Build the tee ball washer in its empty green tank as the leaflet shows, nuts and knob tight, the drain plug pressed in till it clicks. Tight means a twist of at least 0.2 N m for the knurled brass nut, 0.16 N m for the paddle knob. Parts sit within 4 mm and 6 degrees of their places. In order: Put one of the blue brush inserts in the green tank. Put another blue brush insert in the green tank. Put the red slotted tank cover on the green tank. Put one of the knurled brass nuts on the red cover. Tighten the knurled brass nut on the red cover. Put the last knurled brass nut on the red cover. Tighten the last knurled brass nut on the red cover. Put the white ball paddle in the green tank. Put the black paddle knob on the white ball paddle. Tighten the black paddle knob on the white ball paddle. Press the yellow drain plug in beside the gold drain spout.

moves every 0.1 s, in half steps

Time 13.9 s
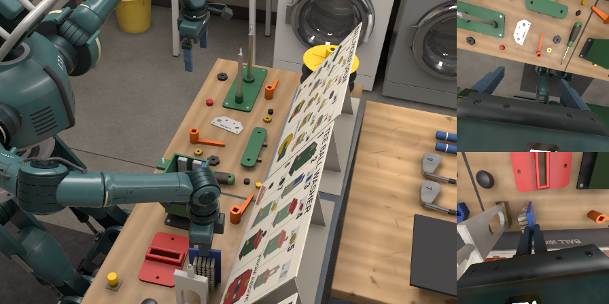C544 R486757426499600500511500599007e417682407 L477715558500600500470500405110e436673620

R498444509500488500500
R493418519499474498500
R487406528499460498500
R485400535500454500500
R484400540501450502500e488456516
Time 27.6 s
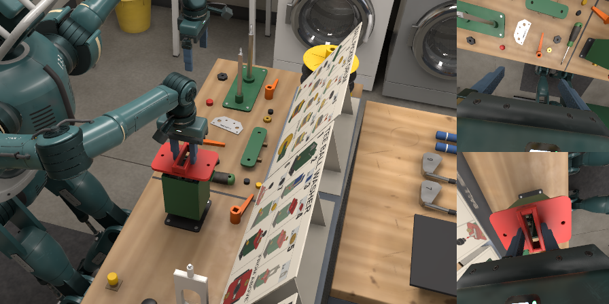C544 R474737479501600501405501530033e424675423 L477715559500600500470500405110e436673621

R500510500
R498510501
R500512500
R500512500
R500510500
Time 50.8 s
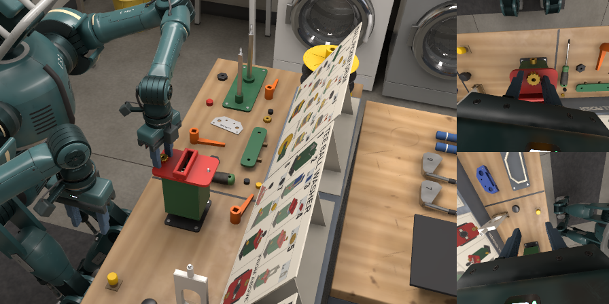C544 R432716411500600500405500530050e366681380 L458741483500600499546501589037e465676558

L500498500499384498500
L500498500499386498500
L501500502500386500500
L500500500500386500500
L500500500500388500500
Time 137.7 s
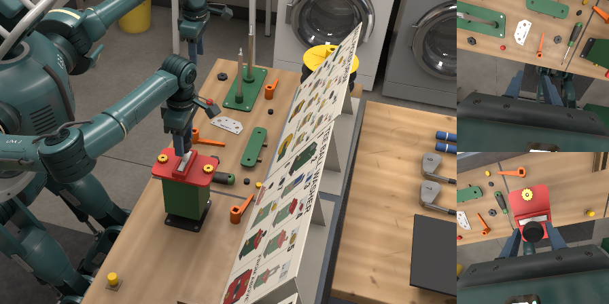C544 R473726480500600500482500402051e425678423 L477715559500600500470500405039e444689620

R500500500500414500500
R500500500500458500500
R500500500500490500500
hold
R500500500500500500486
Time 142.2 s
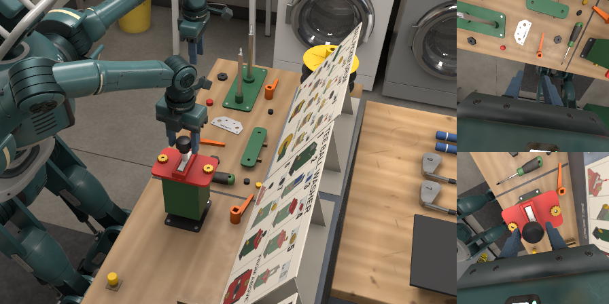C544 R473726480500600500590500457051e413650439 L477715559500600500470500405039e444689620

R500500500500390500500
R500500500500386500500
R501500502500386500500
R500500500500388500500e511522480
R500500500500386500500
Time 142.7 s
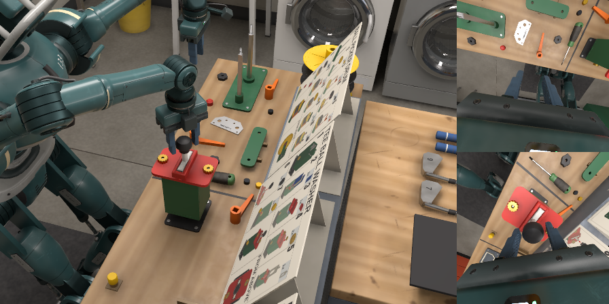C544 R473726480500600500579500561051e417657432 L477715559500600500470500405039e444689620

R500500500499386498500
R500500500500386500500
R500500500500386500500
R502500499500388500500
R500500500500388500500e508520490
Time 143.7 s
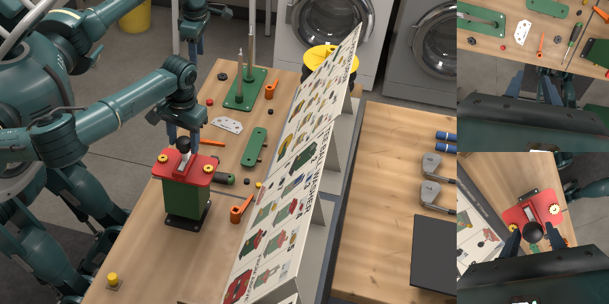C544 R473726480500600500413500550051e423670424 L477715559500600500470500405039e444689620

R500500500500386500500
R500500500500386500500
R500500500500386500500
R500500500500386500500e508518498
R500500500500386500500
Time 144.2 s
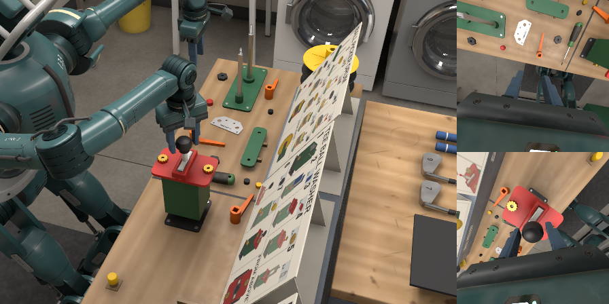C544 R473726480500600500418500442051e424675423 L477715559500600500470500405039e444689620

R500500500500386500500
R500500500498386501500e504512499
R500500500498386501500
R501500502500394500500
R500500500500432500500
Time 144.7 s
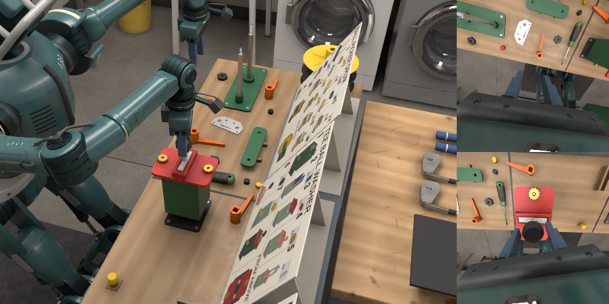C544 R473726480500600500506500400051e426679423 L477716559500600500470500405039e444689620

R501502498500474500500
R500500500
R500500500500500500486
hold
hold
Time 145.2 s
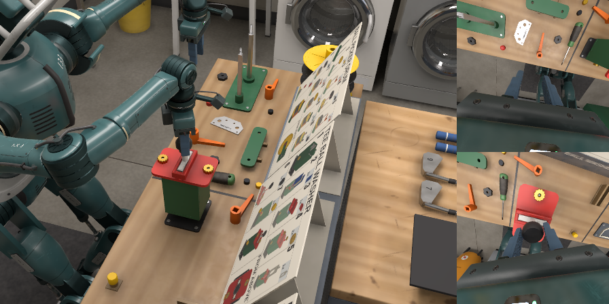C544 R473726479500600500518500402042e426680422 L477716559500600500470500405039e444689620

hold
R500500500500508500500
R500500500500548500497
R500500500500588500500
R500500500500610500500e495480503
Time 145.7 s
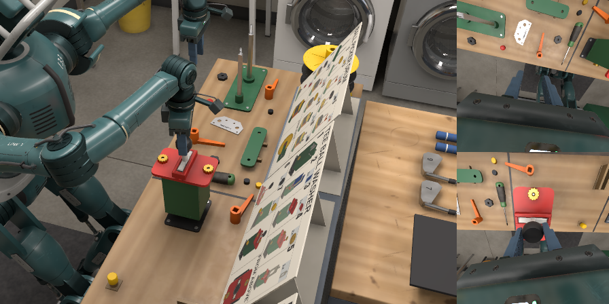C544 R473726480500600499486499401039e426679423 L477716559500600500470500405039e444689620

R500500500500614500500
R500500500500616500500
R500500500500614500500
R500500500500614500500e493480504
R500500500500616500500
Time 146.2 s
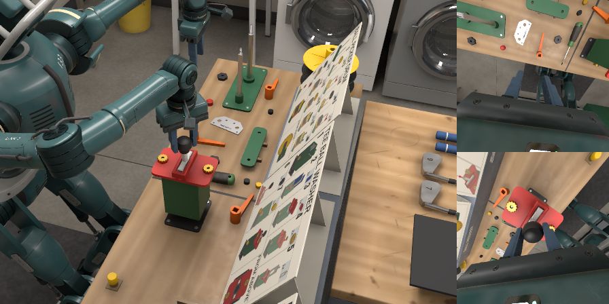C544 R473726480499600500408499462039e424674424 L477716559500600500470500405039e444689620

R500500500500616500500
R500500500500614500500
R500500500500614500500e491476506
R500500500500614500500
R500502500499616498500
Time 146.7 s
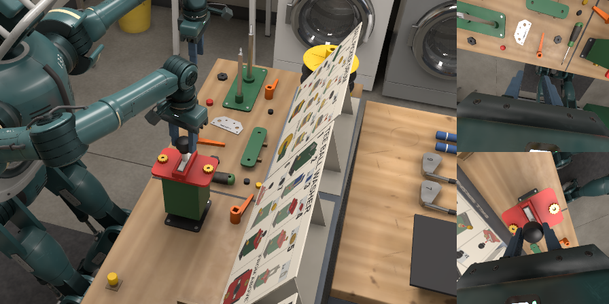C544 R473726480499600500420499561039e422669425 L477715559500600500470500405039e444689620

R500502500500616500500
R500502500500614500500e489474511
R500502500500614500500
R498502501500614500500
R500502500500614500500
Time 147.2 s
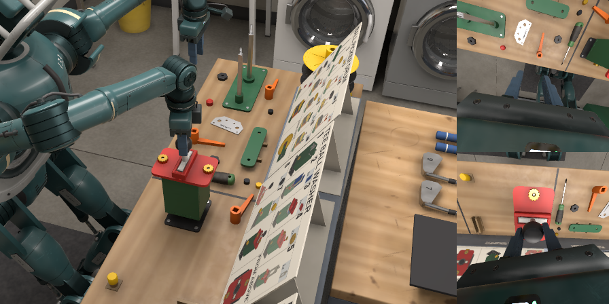C544 R473726480500600501512499599039e419662428 L477716559500600500470500405039e444689620

R500502500500616500500
R500502500500616500500e487470522
R500502500500614500500
R500502500500614500500
R500502500500614500500
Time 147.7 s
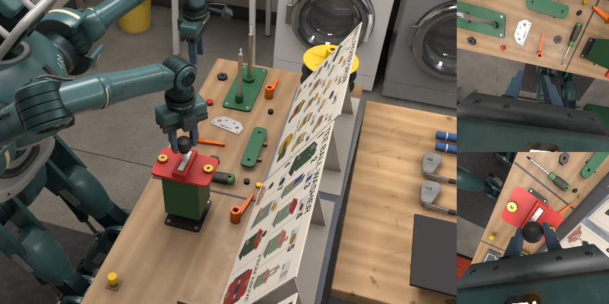C544 R473726480501600500592499540039e416655433 L477715559500600500470500405039e444689620

R500502500501616502500
R500502500500614500500
R500502500500606500500
R500502500500568500500
hold
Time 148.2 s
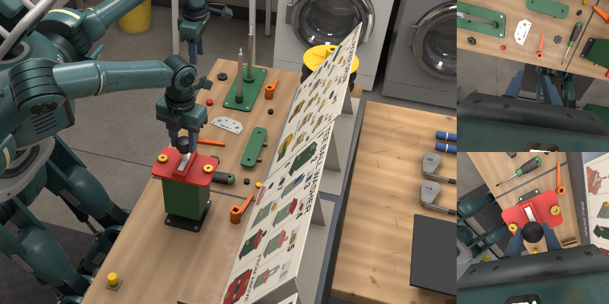C544 R473726480501600500589499454039e413650439 L477715559500600500470500405039e444689620

R500502500500504500500
hold
hold
R500502500500498500512
hold
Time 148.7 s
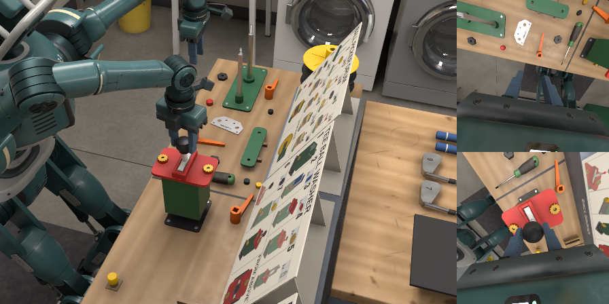C544 R473726480501600500586499450044e413650439 L477716559500600500470500405039e444689620

hold
hold
R500500500500492500500
R500500500500456500500
R500500500500418500500
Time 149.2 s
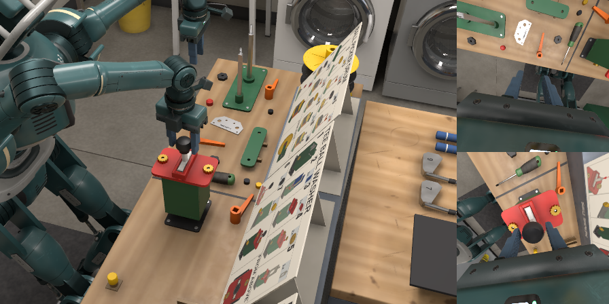C544 R473726480501600500592499461051e414650438 L477715559500600500470500405039e444689620

R500500500500398500500
R500500500500394500500e511520478
R501500502500392500500
R500500500500394500500
R500500500500394500500
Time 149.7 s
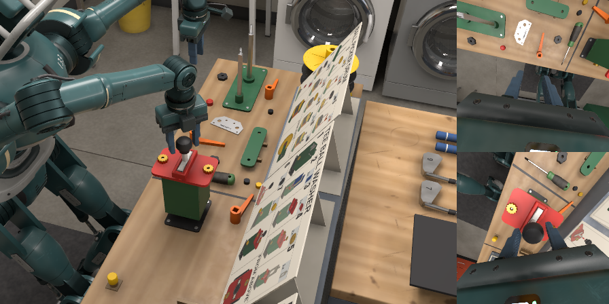C544 R473727480500600500585500553051e417657432 L477715559500600500470500405039e444689620

R500500500500394500500
R501500502500394500500
R500500500500394500500
R500500500500394500500e507520488
R500500500500392500500
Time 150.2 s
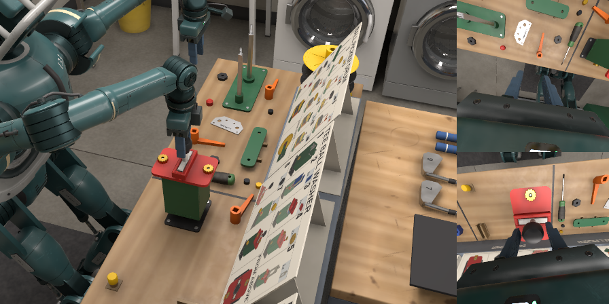C544 R473727480500600500505500600051e420663427 L477716559500600500470500405039e444689620

R500500500500392500500
R500500500500394500500
R500500500500394500500
R500500500500394500500e506516492
R500500500500394500500
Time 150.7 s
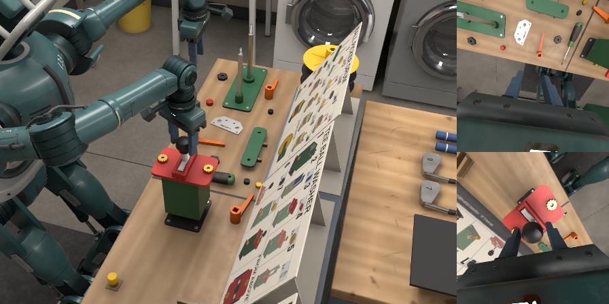C544 R473726480499600500420500560051e422669425 L477715559500600500470500405039e444689620

R500500500500394500500
R500500500500394500500
R500500500500394500500
R500500500500394500500
R500500500500394500500e503514497
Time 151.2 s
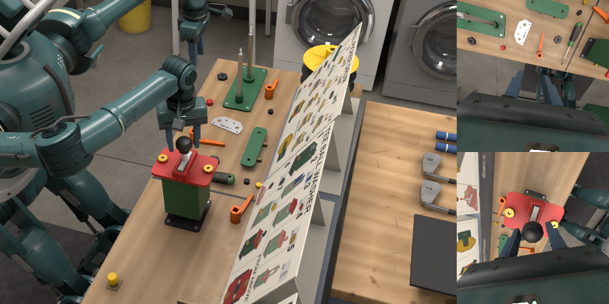C544 R473726480500600500405500469051e424675423 L477716559500600500470500405039e444689620

R500500500500394500500
R502500499500394500500
R502500499500394500500
R500500500500392500500
R500500500500392500500e504508499
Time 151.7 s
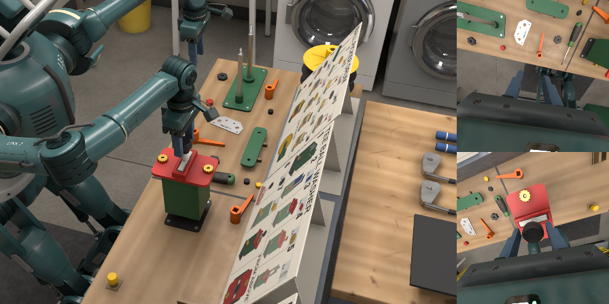C544 R473726480500600500472500404051e425679422 L477715559500600500470500405039e444689620

R500500500498400501500
R500500500498438501500
R500500500500476500500
R500500500
R500500500500500500486
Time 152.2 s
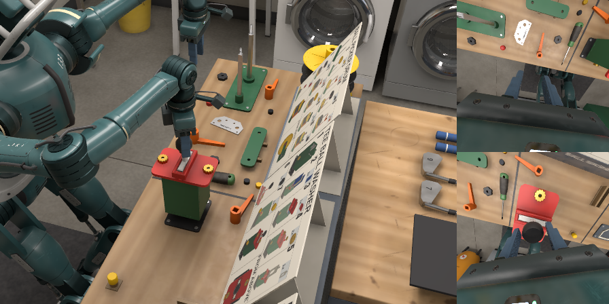C544 R473726480500600500520500402051e426680422 L477716559500600500470500405039e444689620

hold
hold
hold
R500500500500508500500
R500500500500546500500
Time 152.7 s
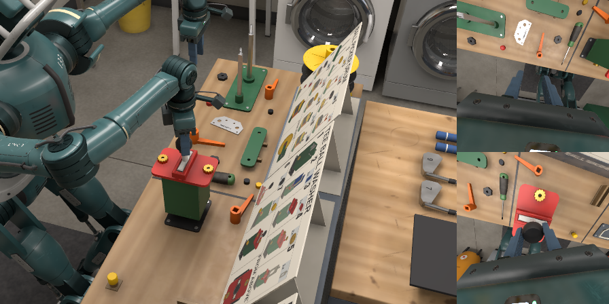C544 R473726480500600500518500402038e426680422 L477716559500600500470500405039e444689620

R500500500500588500500
R500500500500610500500
R500500500500614500500
R500500500500616500500e492480502
R500500500500614500500
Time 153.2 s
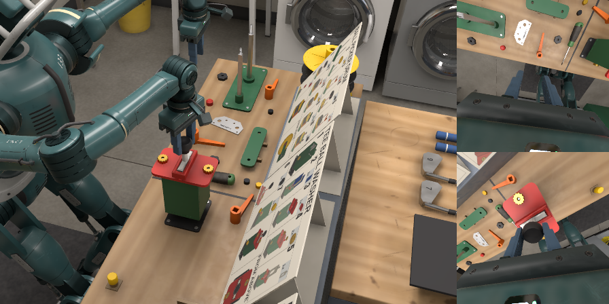C544 R473726480499600500432499427038e425677423 L477716559500600500470500405039e444689620

R500500500500614500500
R500500500500614500500
R498500501500616500500
R500500500500614500500e491476506
R500502500500614500500
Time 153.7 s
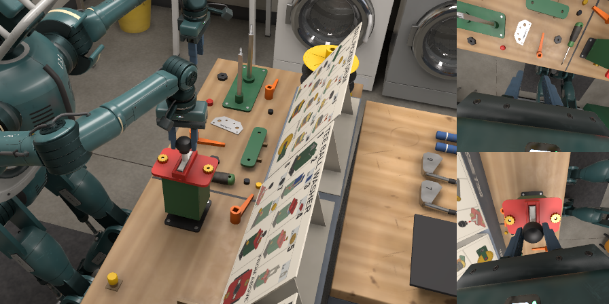C544 R473726480499600500402499522038e423672424 L477716559500600500470500405039e444689620

R500502500500614500500
R500502500500616500500
R500502500500616500500
R500502500500614500500e491472513
R500502500500614500500
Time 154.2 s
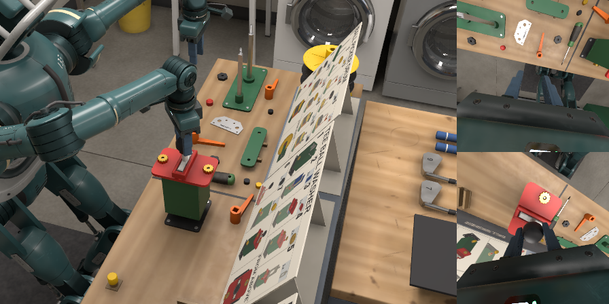C544 R473726480500600501469499595038e421666426 L477715559500600500470500405039e444689620

R500502500500614500500
R500502500500614500500
R500502500500614500500
R500502500500616500500
R500502500501616502500e488470524
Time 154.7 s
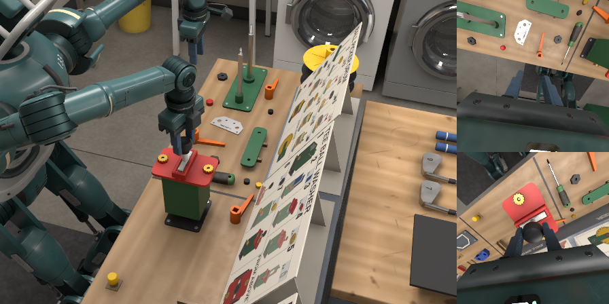C544 R473726480501600500567499575038e418659430 L477716559500600500470500405039e444689620

R500502500501614502500
R500502500498614501500
R500502500498614501500
R500502500500616500500
R499502498500608500500
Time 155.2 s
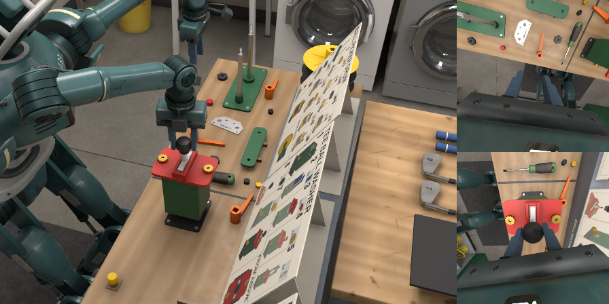C544 R474726480501600500598499480038e415652437 L477716559500600500470500405039e444689620

R499502498500568500500
R500502500500526500500
hold
hold
R500502500500498500513
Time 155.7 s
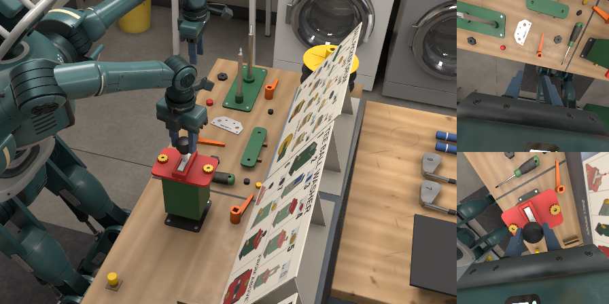C544 R474726480501600500587499451038e414650439 L477716559500600500470500405039e444689620

hold
hold
R500500500
R500500500500492500500
R500500500500454500500
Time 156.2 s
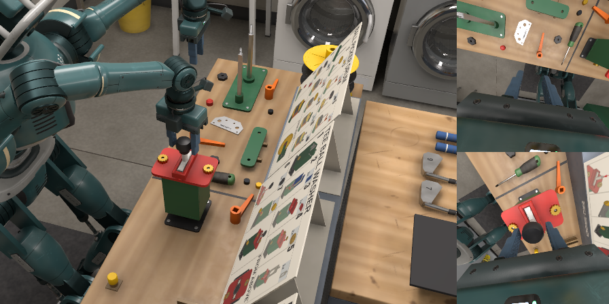C544 R473727480501600500590499456051e414650439 L477715559500600500470500405039e444689620

R500500500500414500500
R500500500500394500500
R500500500500392500500
R500500500500392500500
R500500500500390500500e510522483
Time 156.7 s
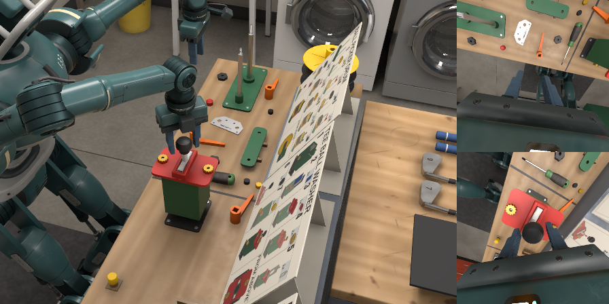C544 R473727480500600500592500539051e417657432 L477715559500600500470500405039e444689620

R500498500500390500500
R501498502500390500500
R500500500500390500500
R500500500500390500500
R500500500500390500500
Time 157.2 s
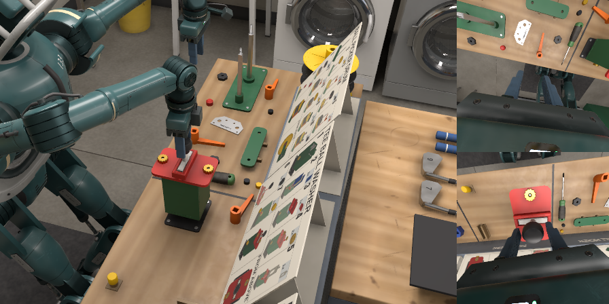C544 R473727480500600500507500600051e420663427 L477715559500600500470500405039e444689620

R500500500500390500500e508520490
R500500500500390500500
R500500500500390500500
R500500500500390500500
R500500500500392500500
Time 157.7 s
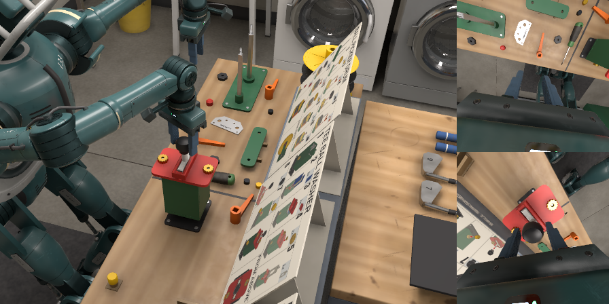C544 R473727480500600500420500560051e422669425 L477715559500600500470500405039e444689620

R500500500500392500500e507516494
R500500500500390500500
R500500500500390500500
R500502500500390500500
R500500500500390500500
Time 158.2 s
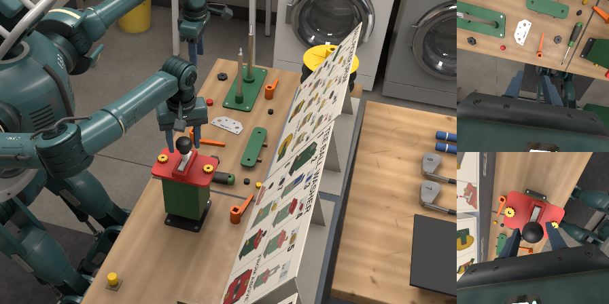C544 R473727480500600500406500465051e424675423 L477716559500600500470500405039e444689620

R500500500500390500500e503514497
R500500500500390500500
R500500500500390500500
R500500500498390501500
R500500500498398501500
